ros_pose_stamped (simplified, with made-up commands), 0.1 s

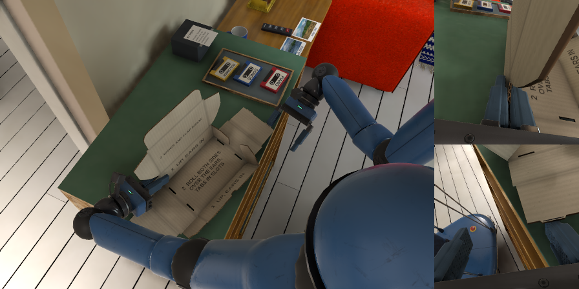R 390 -182 26, -3 81 -58, 100 3 0, 94. L 530 165 52, -1 -96 -29, -100 0 5, 6. Base. Camera 134 350 903, 37 -37 -85, -71 -70 0
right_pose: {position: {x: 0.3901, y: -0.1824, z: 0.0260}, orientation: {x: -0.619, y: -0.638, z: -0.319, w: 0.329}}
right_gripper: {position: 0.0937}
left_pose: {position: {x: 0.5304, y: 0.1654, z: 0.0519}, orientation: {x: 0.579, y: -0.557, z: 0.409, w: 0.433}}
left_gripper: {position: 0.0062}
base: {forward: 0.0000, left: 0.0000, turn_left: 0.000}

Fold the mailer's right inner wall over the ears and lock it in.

right_pose: {position: {x: 0.3810, y: -0.1595, z: 0.0470}, orientation: {x: -0.627, y: -0.640, z: -0.347, w: 0.276}}
left_pose: {position: {x: 0.5302, y: 0.1630, z: 0.0472}, orientation: {x: 0.595, y: -0.565, z: 0.397, w: 0.411}}
left_gripper: {position: 0.0000}
base: {forward: 0.0000, left: -0.0001, turn_left: 0.000}
